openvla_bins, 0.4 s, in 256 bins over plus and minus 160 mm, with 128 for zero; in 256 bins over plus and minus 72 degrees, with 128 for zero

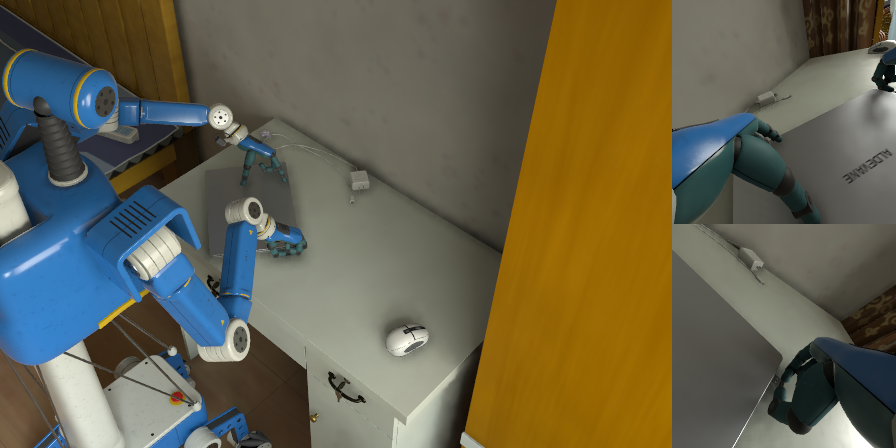R -125 87 2060, 0 71 71, 98 -13 13, 3, tips 18 33 106, 18 58 108, 7 45 63. L -205 -125 2236, 8 93 35, -99 10 -5, 73, tips 17 14 121, 16 -104 124, 6 -44 75. Base. Camera 1523, -1 -70 -71

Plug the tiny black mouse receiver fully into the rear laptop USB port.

128 128 129 128 128 128 1 128 128 128 128 128 128 128 128 128 128 128 128 128 128 128 155 128 128 128 128 128 128 128 128 128 128 128 128
